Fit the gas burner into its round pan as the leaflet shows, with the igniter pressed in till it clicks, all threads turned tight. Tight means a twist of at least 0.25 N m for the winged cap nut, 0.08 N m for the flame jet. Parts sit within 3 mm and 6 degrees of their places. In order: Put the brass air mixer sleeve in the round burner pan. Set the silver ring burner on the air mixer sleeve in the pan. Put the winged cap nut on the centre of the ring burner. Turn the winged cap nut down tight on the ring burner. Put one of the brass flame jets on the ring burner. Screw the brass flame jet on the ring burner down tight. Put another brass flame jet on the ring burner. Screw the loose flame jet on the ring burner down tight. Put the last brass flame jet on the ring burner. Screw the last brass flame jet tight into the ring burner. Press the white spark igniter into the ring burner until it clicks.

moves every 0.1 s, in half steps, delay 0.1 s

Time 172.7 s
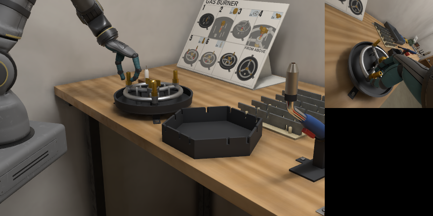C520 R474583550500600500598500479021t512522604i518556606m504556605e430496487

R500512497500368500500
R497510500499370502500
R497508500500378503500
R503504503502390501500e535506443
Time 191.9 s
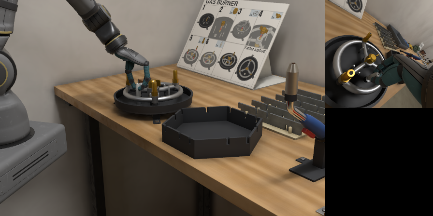C520 R482585534500600501596500474008t512527604i518549606m504546605e422493484

Rt501511497m500498499
Rt501513496i500490496m500497499
R502502501t502521492i499485494m500494497
R502504501t503525489i499482492m500493496
R502508501t503522491i498484493m500494497
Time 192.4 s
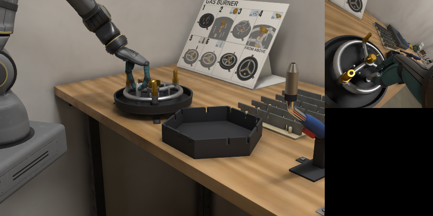C520 R482585534500600500596500474006t512529604i516549605m503545605e422493484

R500512500t503524489i500481491m501494497
R500516500i503479490
R500518500i500480491
R500518500t502523490i497482492
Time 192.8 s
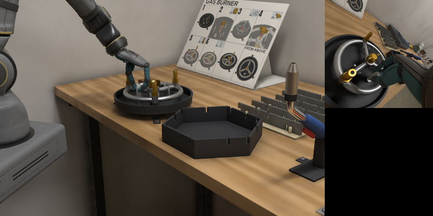C520 R482586534500600501596500474005t512530604i520548605m503545605e423493484

R500520500
R500520500
R500516500t504523490i503479490
R500516500
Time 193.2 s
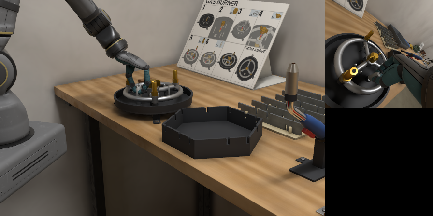C520 R482587534500600501596500474006t512529604i513550605m503545605e424493485

hold
Rt504525489i501482492m501493496
hold
R502514501
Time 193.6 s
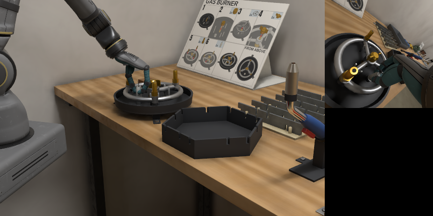C520 R482588534500600501596500474006t512529604i514549605m504545604e424493485

hold
R502512501
R502510501
R502504501
R502500501
R502498501
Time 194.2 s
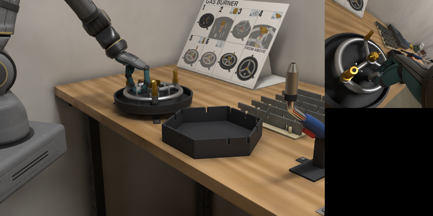C520 R482588534500600500597500474006t513529604i514549605m504545605e424493485

R502496501
hold
Rt502519493i503486495m500495497
Rt502520492i503485494m500494497
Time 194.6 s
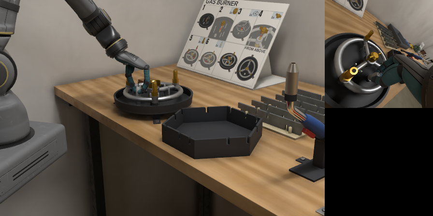C520 R482587534500600500596500474006t513529604i516549605m504545605e424493485

Rt503523490i501483493m500493496
Rt503525489i498481492m500492496
Rt502519492i498486494m501494497
Rt501507498i500495498m501498499
R501496498t500499500i501500500m500501500
Rt500499500i501501500m500502500
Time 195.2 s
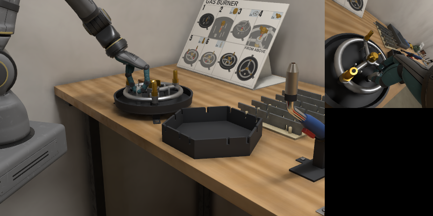C520 R482587534500600500596500474007t513528604i519550606m504545605e423493485

Rt500499500i501502500m500502500
Rt500498500i500502500m500503500
Rt500495500i500505500m500508500
Rt500494500i499505500m500509500
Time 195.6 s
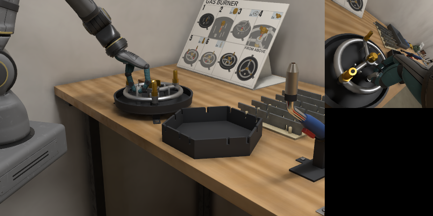C520 R482587534500600501596500474012t513526604i519552606m503548605e423493484

Rt500497500
hold
hold
R502502501
hold
